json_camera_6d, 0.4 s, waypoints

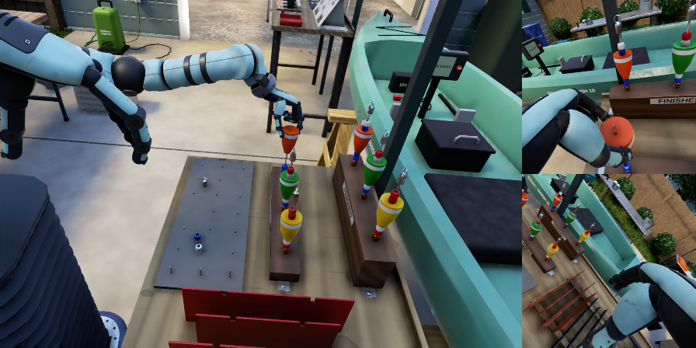R -153 -23 280, -8 77 63, 99 -3 16, 81, tips 13 -10 103, 18 89 104, 3 90 105. L 75 -106 840, 13 97 19, -87 21 -44, 23, tips 13 -13 105, 13 -60 105, 5 -38 53. Base. Camera 616, 7 -77 -63
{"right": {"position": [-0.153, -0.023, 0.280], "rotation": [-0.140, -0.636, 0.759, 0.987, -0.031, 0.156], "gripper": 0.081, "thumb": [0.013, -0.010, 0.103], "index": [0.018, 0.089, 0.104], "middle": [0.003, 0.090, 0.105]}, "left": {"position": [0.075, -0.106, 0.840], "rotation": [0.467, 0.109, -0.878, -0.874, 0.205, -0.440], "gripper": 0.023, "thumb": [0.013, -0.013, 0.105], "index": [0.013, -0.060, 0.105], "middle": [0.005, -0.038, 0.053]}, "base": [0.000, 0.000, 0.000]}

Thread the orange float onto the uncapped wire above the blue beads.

{"right": {"position": [-0.153, -0.023, 0.280], "rotation": [-0.140, -0.635, 0.760, 0.987, -0.031, 0.156], "gripper": 0.081, "thumb": [0.013, -0.010, 0.103], "index": [0.018, 0.089, 0.104], "middle": [0.003, 0.090, 0.105]}, "left": {"position": [0.072, -0.075, 0.866], "rotation": [0.467, 0.110, -0.877, -0.874, 0.206, -0.440], "gripper": 0.008, "thumb": [0.014, -0.025, 0.103], "index": [0.014, -0.049, 0.103], "middle": [0.005, -0.037, 0.053]}, "base": [0.000, 0.000, 0.000]}
